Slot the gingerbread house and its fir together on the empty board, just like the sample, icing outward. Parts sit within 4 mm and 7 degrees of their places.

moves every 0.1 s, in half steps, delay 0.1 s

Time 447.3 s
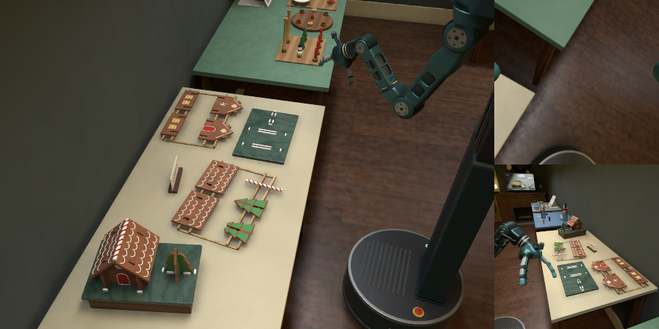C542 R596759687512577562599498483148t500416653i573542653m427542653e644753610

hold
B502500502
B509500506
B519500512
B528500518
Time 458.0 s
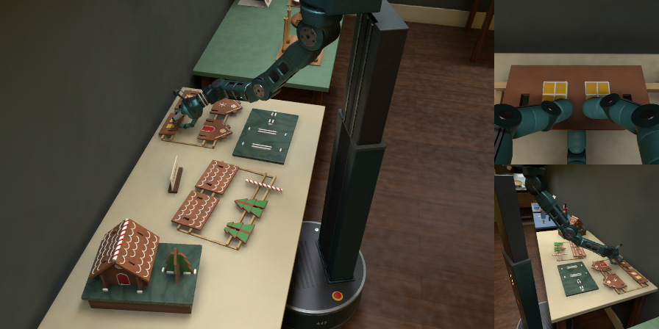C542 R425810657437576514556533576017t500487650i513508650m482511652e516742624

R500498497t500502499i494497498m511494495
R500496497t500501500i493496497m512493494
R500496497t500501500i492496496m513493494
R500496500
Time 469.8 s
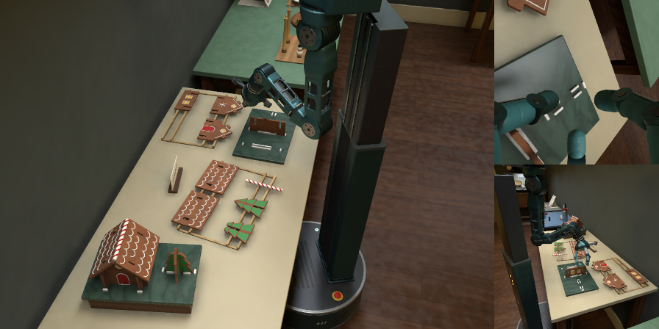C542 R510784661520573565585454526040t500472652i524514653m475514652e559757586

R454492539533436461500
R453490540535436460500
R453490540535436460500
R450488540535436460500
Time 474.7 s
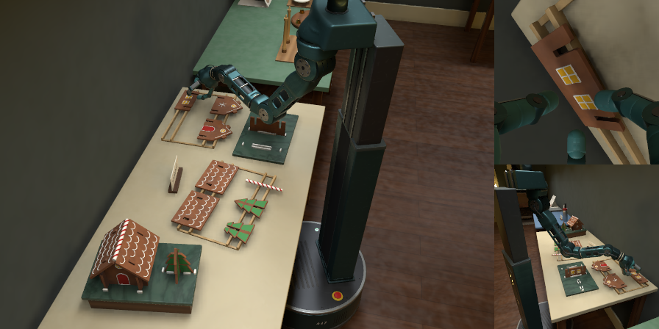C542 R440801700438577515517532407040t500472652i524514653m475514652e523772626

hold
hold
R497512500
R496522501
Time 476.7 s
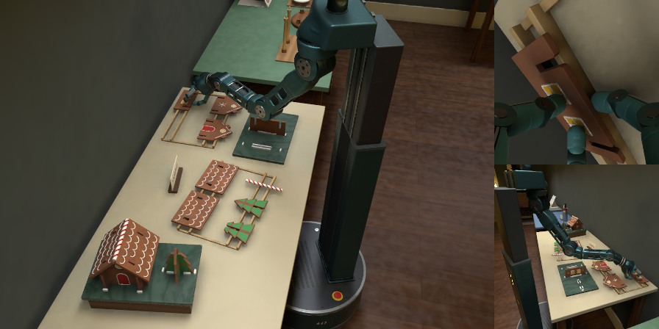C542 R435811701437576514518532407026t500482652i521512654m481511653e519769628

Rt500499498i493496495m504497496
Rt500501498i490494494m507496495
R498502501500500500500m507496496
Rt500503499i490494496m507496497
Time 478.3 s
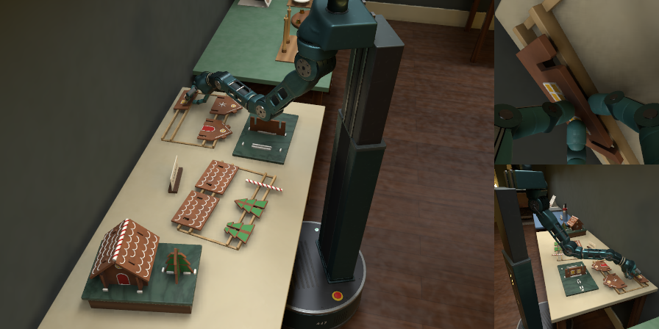C542 R435810701437576514518532407014t500489648i518510652m488507649e520770628

R498496501
R498496501
hold
Rt500501500i488493494m506497497
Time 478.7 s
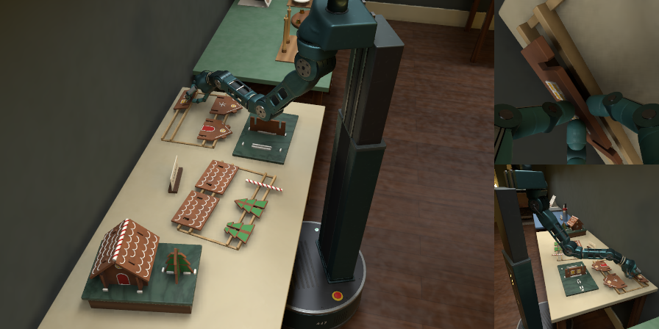C542 R435808701436576514517532407012t500489648i516509651m488507649e520770628

R500500500500500500500
Rt500501500
hold
hold
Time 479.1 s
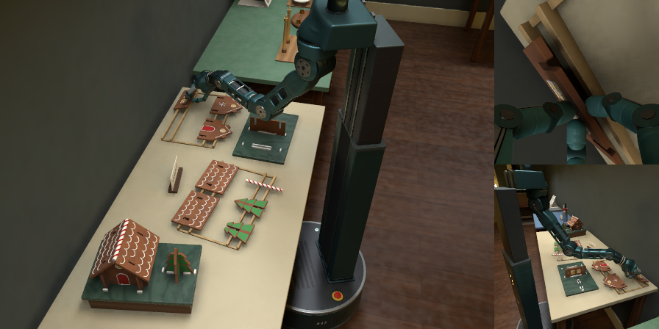C542 R435808701436576514517532407011t500490648i515509651m489507649e520770628

R500500500
R500498500
R502496499
R502496499
R500494500501500502500
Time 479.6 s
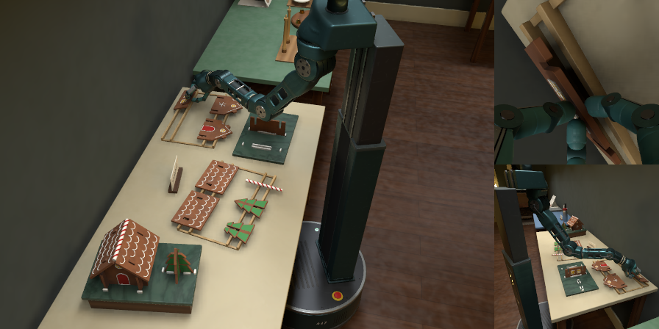C542 R435808701436576514517532407010t500490648i515509651m489506649e520770628

R498492501
R498492501t500501500i489494495m505497498
R496490501
R496488501501500502500t500502500m506497498
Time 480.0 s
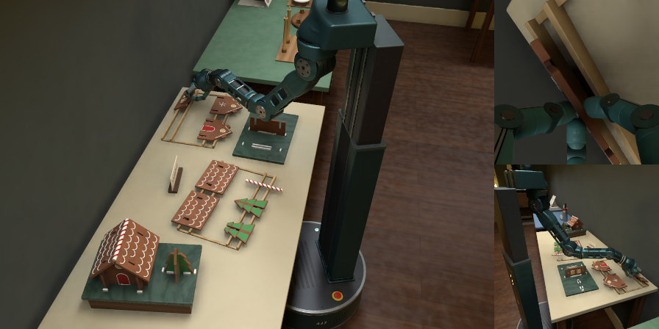C542 R435806701435575515517533407008t500490649i514508651m490506649e520770628

R493484501i490494495
R491478502499500498500t500503499i490494495m506497497
R487468503498500491500
R482460504498500484500i490494495m506497497
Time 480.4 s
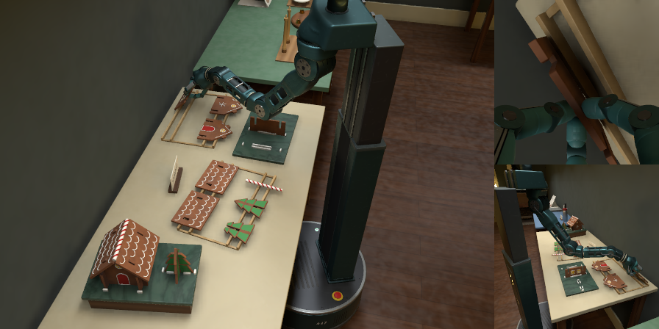C542 R433803702435575515517533407007t500490649i512507651m491505649e519769628

R481458505494500477500
R481456505494500469500
R485462504494500469500
R488470501494500477500
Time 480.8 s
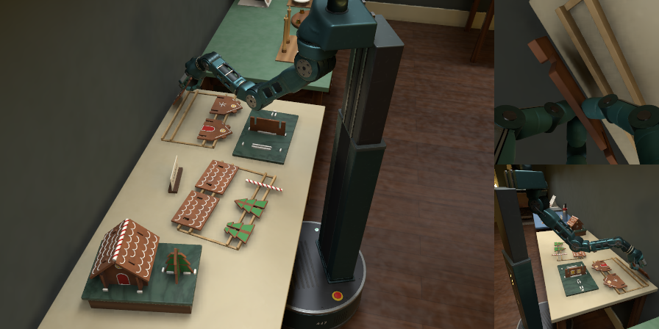C542 R430794703451586512522525406006t500490649i512507651m491505649e510761633

R493482501496500485500
R497492500
hold
hold
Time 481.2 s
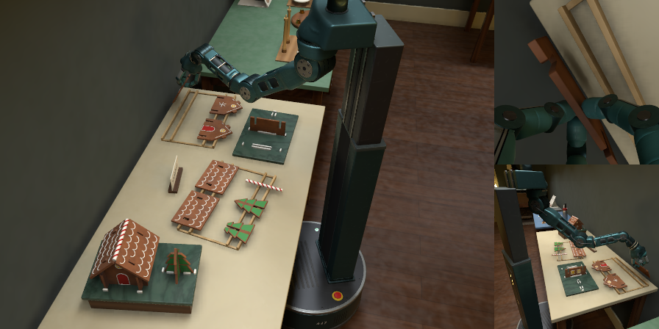C542 R429791703459591510524521405006t500490649i512507651m491505649e504754636

hold
R500494500
R500482500e502484499
R500466500e502466499
R500454500e500456500
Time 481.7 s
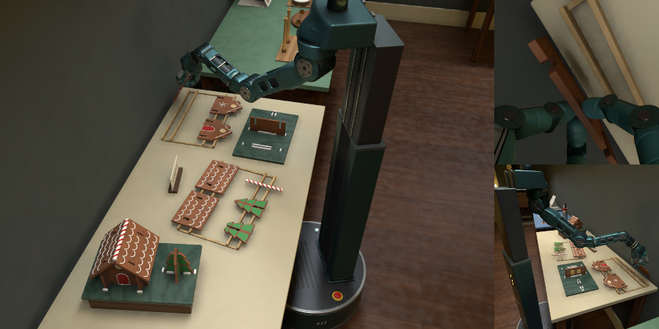C542 R429789703459591510524521405006t500490649i512507651m491505649e504753637

R502448499e500458500
R502452499e500460500
R500458500e500460500
R500462500e500460500
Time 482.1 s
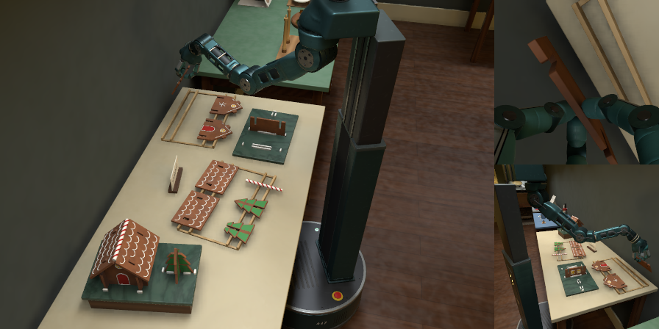C542 R429779703459591510524521405006t500490649i512507651m491505649e504744637

R500460500e500460500
R500460500e500460500
R499460498e500460500
R499460498e502460499
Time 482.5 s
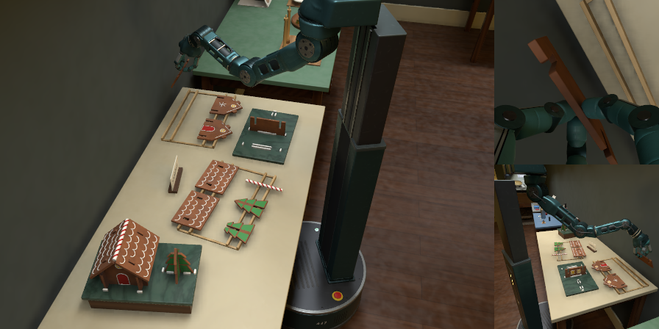C542 R429770703459591510524521405006t500490649i512507651m491505649e504735637

R500466500e502462499
R502480499e503470498
hold
hold
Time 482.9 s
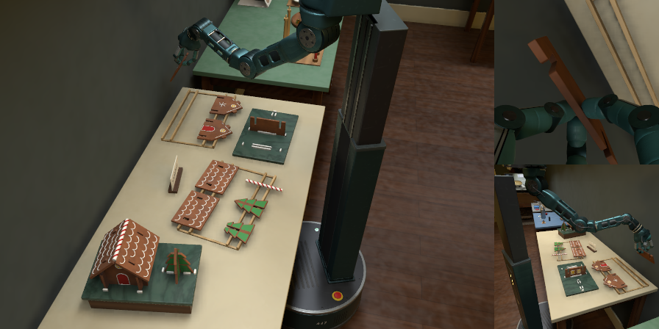C542 R429764703459591510524521405006t500490649i512507651m491505649e505727636

hold
hold
hold
R509508498498504494500
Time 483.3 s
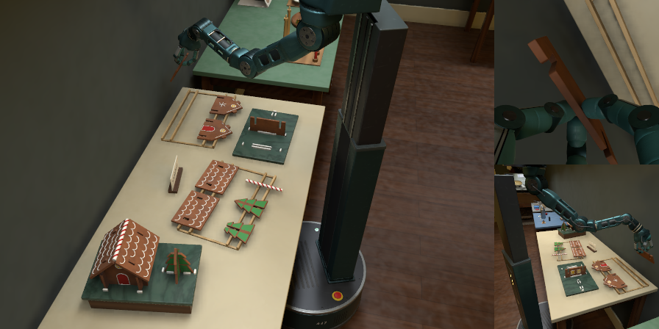C542 R429764703459591510524521405006t500490649i512507651m491505649e505727636

R519522498494510489500
R524538499494518492500
R526546500494522499500
R521542501498520507500
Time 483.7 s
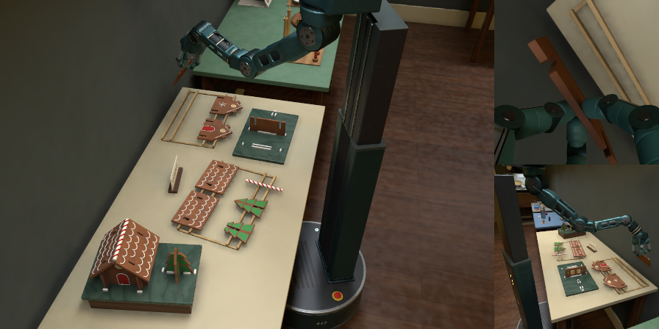C542 R433770702465593510516516403006t500490649i512507651m491505649e504727636

R514526504500516513500
R505512503
hold
hold
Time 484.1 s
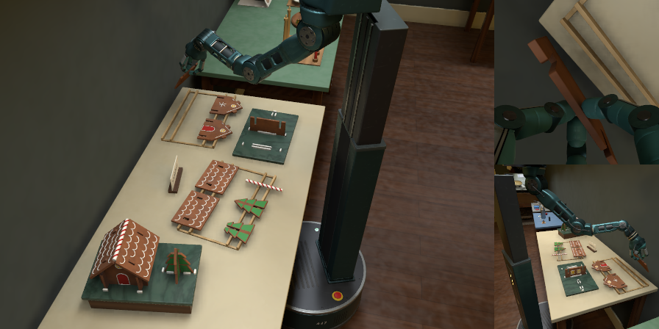C542 R435775703460591513506516402006t500490649i512507651m491505649e508731634

hold
hold
B500500497
B502500487
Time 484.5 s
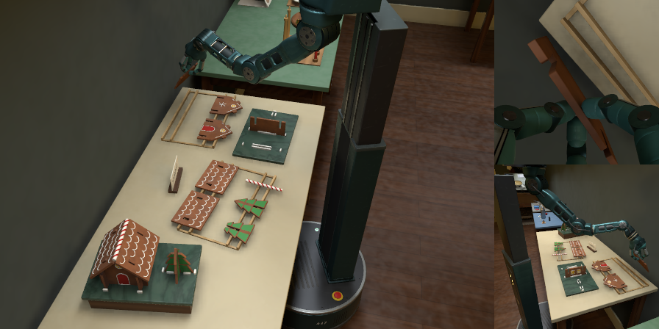C542 R435775703460591513506516402006t500490649i512507651m491505649e508731634

B503500471
R501500502 B505500456
R502500503 B506500444
B508500435
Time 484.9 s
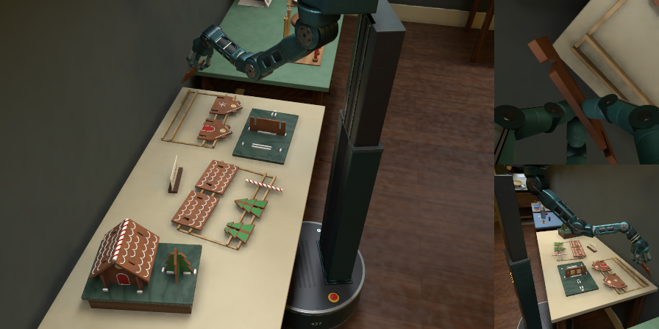C542 R444775715462591517497517401006t500490649i512507651m491505649e509731638

R501500502 B508499429
R501500502 B508499427
B508499427
R502498499501502502500 B508499430
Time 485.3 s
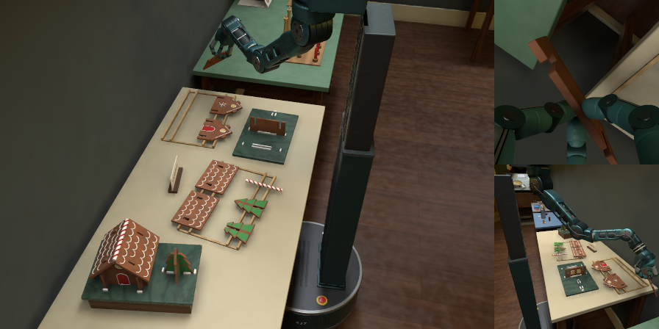C542 R470775740466591524476516404006t500490649i512507651m491505649e517731651

B508500436
R499500498500500500500 B507500447
B505500459
B503500472
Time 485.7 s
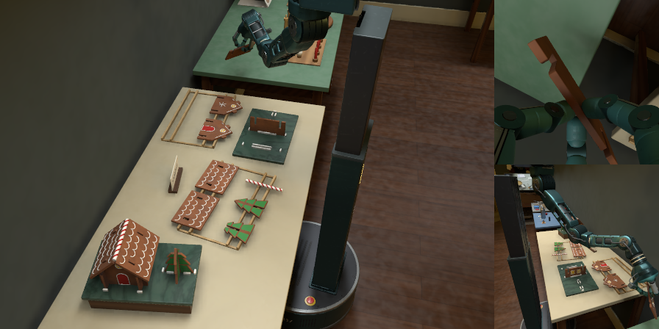C542 R494775756470591530459516410006t500490649i512507651m491505649e525731660

R498498497 B501500487
R498498497 B495500497
B483500500
B469500498
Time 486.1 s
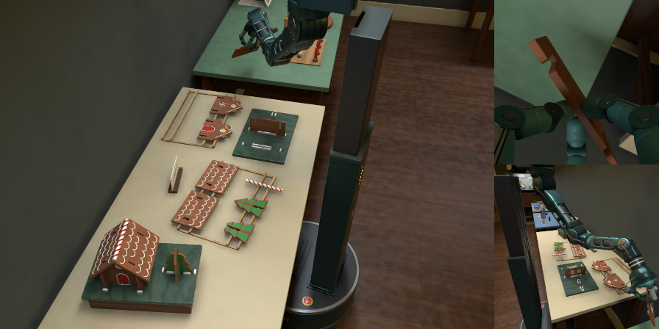C542 R500775758472591531456517412006t500490649i512507651m491505649e528731662

B457500496
B447500494
B440500493
B437500493
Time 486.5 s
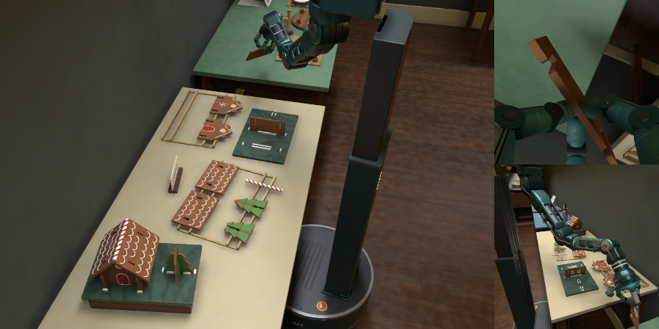C542 R521775752472591532455517412006t500490649i512507651m491505649e544731656

B439500493
B443500493
B449500494
B459500495
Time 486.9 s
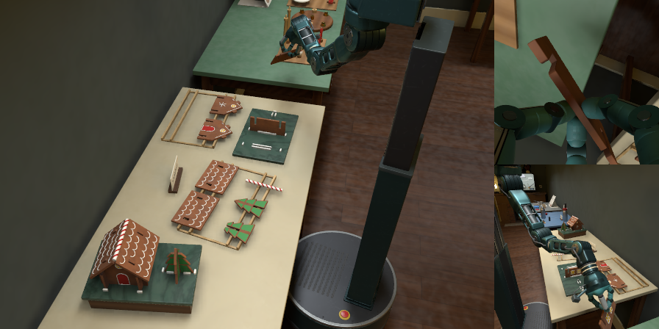C542 R548775742473591532453517413006t500490649i512507651m491505649e570731646

B472500497
B485500498
hold
hold
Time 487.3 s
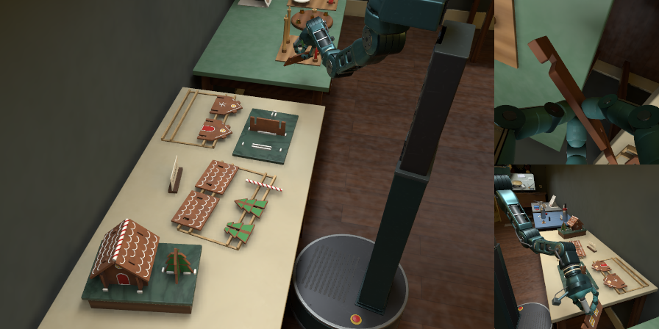C542 R560774738473590533452517414006t500490649i512507651m491505649e583731641

hold
hold
hold
hold
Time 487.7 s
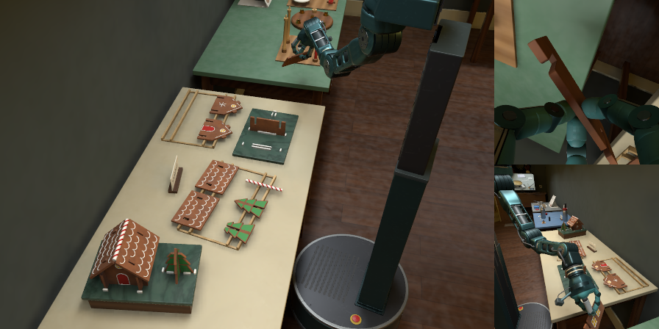C542 R558775739473591532452517414006t500490649i512507651m491505649e583731641

hold
hold
hold
R499500498
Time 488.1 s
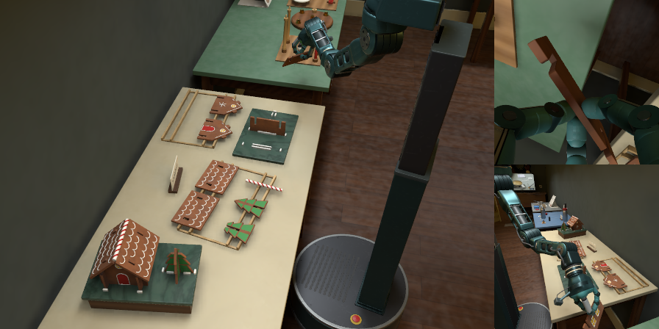C542 R558775739473591532452517414006t500490649i512507651m491505649e583731641

R495498494495506504500
R487500487489512509500
R477500480483522514500
R466504470475530517500
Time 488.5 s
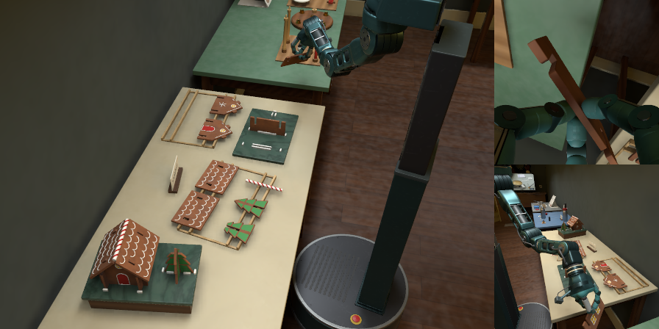C542 R556775737471591529446510416006t500490649i512507651m491505649e582731642

R456506461470538521500
R448506454467546526500
R444506452468550528500
R442506452470552526500
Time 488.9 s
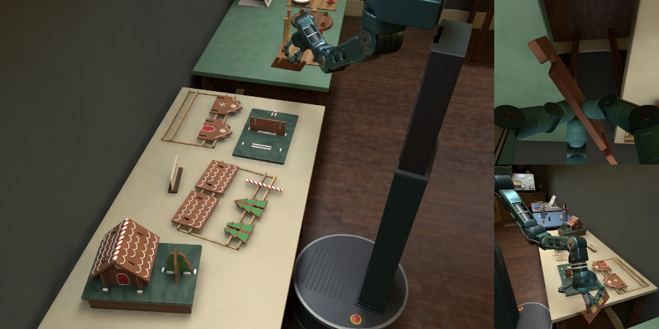C542 R546776728463591519424482437006t500490649i512507651m491505649e577727643

R439508451471554525500
R434508452471556525500
R432510452475558523500
R432510452477558523500
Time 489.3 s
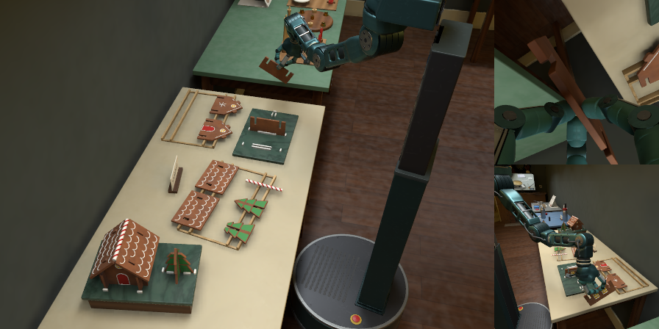C542 R533778717454587518412458478006t500490649i512507651m491505649e572725643

R429510446479558522500
R430508443479560519500
R430508440480562516500
R428508437480562516500
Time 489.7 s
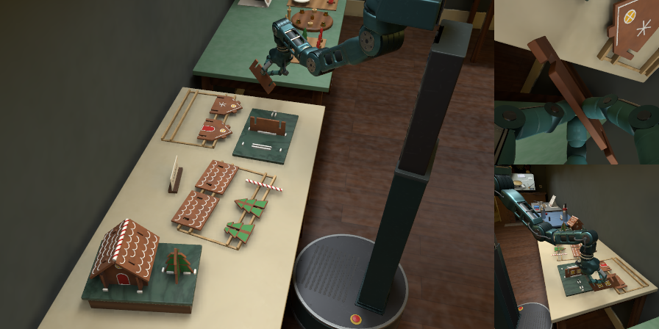C542 R519780707451583525418446518006t500490649i512507651m491505649e566727639

R428508432483562514500
R431506425484564512500
R434502417484564512500
R438498409485564510500
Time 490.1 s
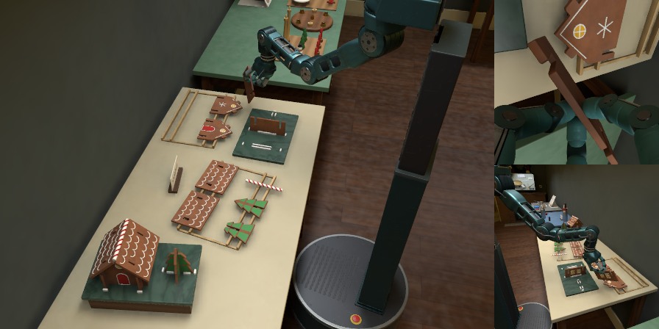C542 R502782691458583538446444563006t500490649i512507651m491505649e560730631

R443496402486566508500
R451494396488566507500
R462490390491566507500
R471488385492566509500
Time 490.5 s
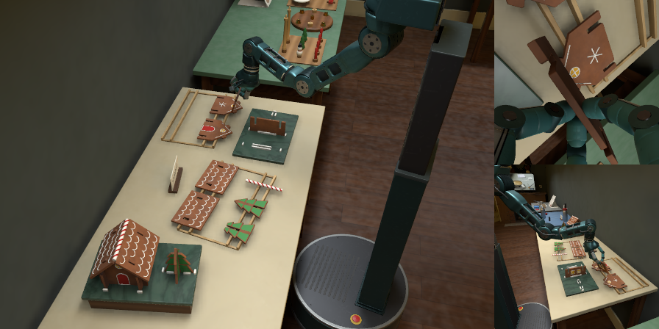C542 R492781672472584546480448583006t500490649i512507651m491505649e554735619

R484490386493566511500
R494492385493566511500
R507496390496566511500
R518502394497566512500
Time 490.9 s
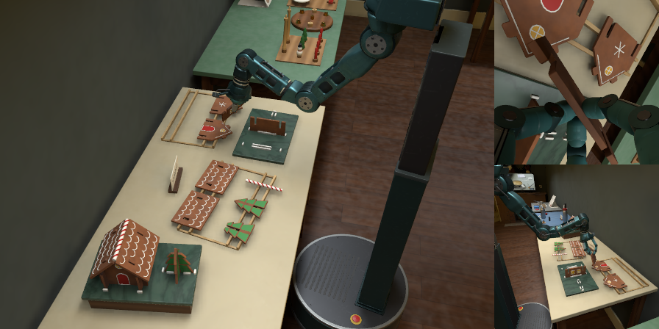C542 R488779644493586551531453583006t500490649i512507651m491505649e554741604

R530512402500566516500
R540518412502566516500
R552530424506564518500
R558538434510560520500
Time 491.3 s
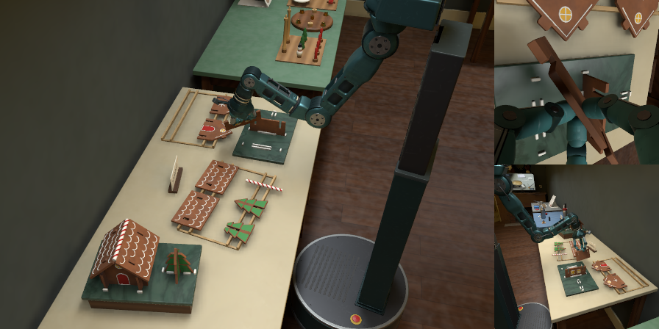C542 R494781626506585552567458561006t500490649i512507651m491505649e562749592

R559542449512552519500
R554540462511542517500
R543534477510530513500
R530524486509520508500
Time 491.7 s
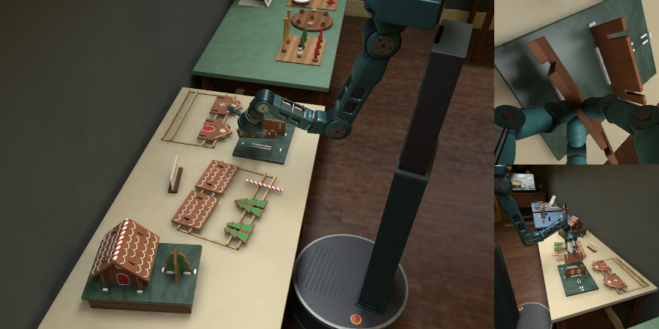C542 R507789615515583554590465528006t500490649i512507651m491505649e577755584

R515512493
hold
hold
R500502500
R501504502500502500500
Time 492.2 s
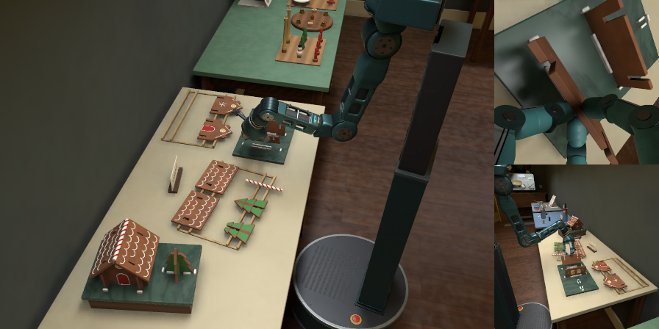C542 R511792613517581556593468518006t500490649i512507651m491505649e582756582

R501506502
R500508500
R500510500502500499500
R502510499
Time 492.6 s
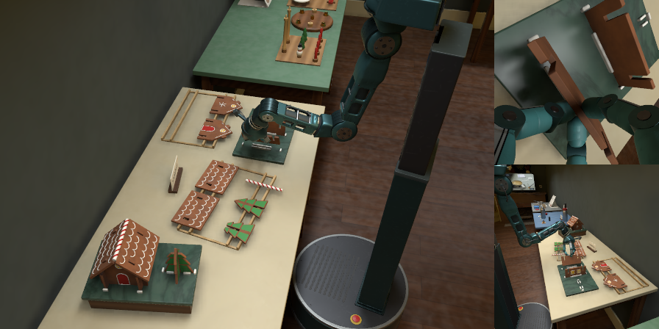C542 R511794613518581556593468517006t500490649i512507651m491505649e582756582

R500512497
R500512497
R500510500502502499500
R500510500
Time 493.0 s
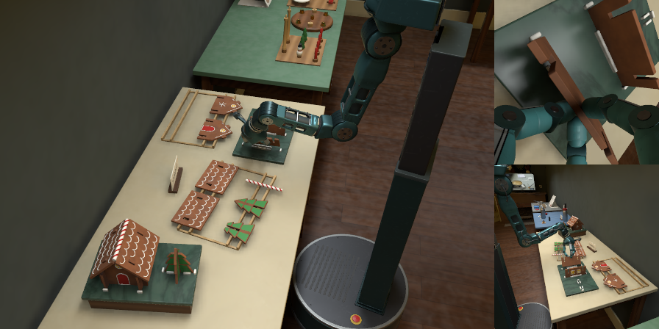C542 R511796613518581556593467517006t500490649i512507651m491505649e582756582

R500510500
R500510500
R498508501
R496506501
